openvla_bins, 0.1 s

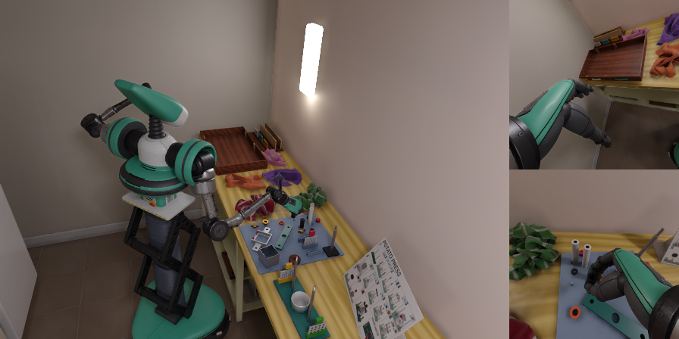R 203 214 1797, 3 55 83, 99 12 -12, 15, tips 15 33 124, 24 63 125, 7 62 125, -10 41 57, -22 41 52. L -500 -287 1971, -4 86 52, -50 43 -75, 96, tips 15 12 123, 21 -106 124, 4 -106 125, -13 -107 122, -28 -104 102. Base. Camera 2044, 4 -85 -52

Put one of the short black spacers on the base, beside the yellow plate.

126 131 109 128 126 127 0 128 128 128 128 128 128 128 128 128 128 128 128 128 128 128 128 128 128 128 128 128 255 128 128 128 128 128 128 128 128 128 128 128 128 128 128 128 128 128 128
